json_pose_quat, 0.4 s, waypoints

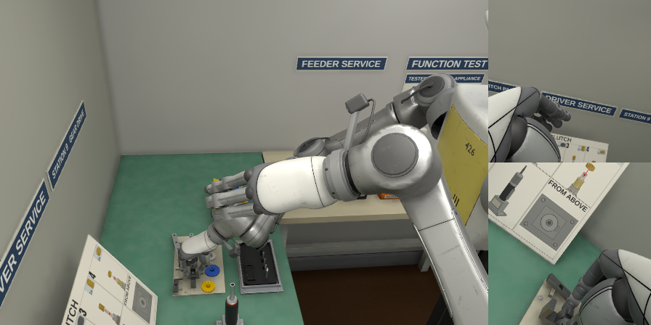R 730 -26 840, 5 1 -100, 99 11 5, 0, tips 17 38 134, 17 62 135, 7 47 77, -11 43 68. L 587 266 1394, 34 -66 -67, -90 -43 -3, 104, tips 9 10 133, 25 -112 135, 7 -113 135, -11 -113 131. Camera 600 762 1776, 0 -83 -56, -100 -2 4
{"right": {"position": [0.730, -0.026, 0.840], "rotation": [0.016, 0.665, 0.746, 0.019], "gripper": 0.000, "thumb": [0.017, 0.038, 0.134], "index": [0.017, 0.062, 0.135], "middle": [0.007, 0.047, 0.077], "ring": [-0.011, 0.043, 0.068]}, "left": {"position": [0.587, 0.266, 1.394], "rotation": [0.204, 0.771, -0.491, 0.351], "gripper": 0.104, "thumb": [0.009, 0.010, 0.133], "index": [0.025, -0.112, 0.135], "middle": [0.007, -0.113, 0.135], "ring": [-0.011, -0.113, 0.131]}}

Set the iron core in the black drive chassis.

{"right": {"position": [0.730, -0.026, 0.861], "thumb": [0.018, 0.056, 0.128], "index": [0.020, 0.046, 0.129], "middle": [0.007, 0.047, 0.072], "ring": [-0.011, 0.044, 0.063]}, "left": {"rotation": [0.203, 0.771, -0.491, 0.352]}}
